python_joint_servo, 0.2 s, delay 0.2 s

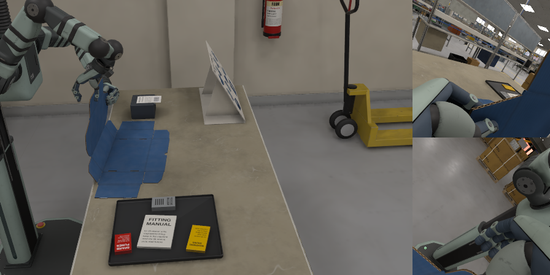R joints 145 0 -16 95 -68 -91 -127, 373 -236 314, -6 -2 -100, -100 2 6, 45, tips 12 10 105, 18 68 105, 4 69 105, -10 69 102. L joints 64 64 75 124 -13 -5 -39, 390 36 181, -23 -95 -20, -97 24 1, 0, tips 13 -32 104, 18 -42 105, 4 -41 104, -10 -40 101. Torso joints 828. Base. Camera 704 -1685 975, 5 86 -50, 100 -7 -1
right.servo_j([2.537, -0.008, -0.281, 1.662, -1.182, -1.590, -2.213])
right.gripper.move(0.045)
right.move_thumb(0.012, 0.010, 0.105)
right.move_index(0.018, 0.068, 0.105)
right.move_middle(0.004, 0.069, 0.105)
right.move_ring(-0.010, 0.069, 0.102)
left.servo_j([1.119, 1.110, 1.307, 2.159, -0.232, -0.096, -0.675])
left.gripper.move(0.000)
left.move_thumb(0.013, -0.032, 0.104)
left.move_index(0.018, -0.042, 0.105)
left.move_middle(0.004, -0.041, 0.104)
left.move_ring(-0.010, -0.040, 0.101)
torso.move(0.828)
base.move(0.000, 0.000, 0.000)

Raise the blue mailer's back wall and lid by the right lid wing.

right.servo_j([2.492, 0.018, 0.000, 1.595, -1.059, -1.614, -2.088])
right.move_thumb(0.012, 0.011, 0.104)
right.move_index(0.017, 0.068, 0.105)
right.move_middle(0.004, 0.068, 0.105)
left.servo_j([1.120, 1.111, 1.307, 2.160, -0.229, -0.096, -0.674])
left.move_thumb(0.015, -0.069, 0.079)
left.move_index(0.015, -0.022, 0.094)
left.move_middle(0.005, -0.031, 0.097)
left.move_ring(-0.009, -0.035, 0.099)
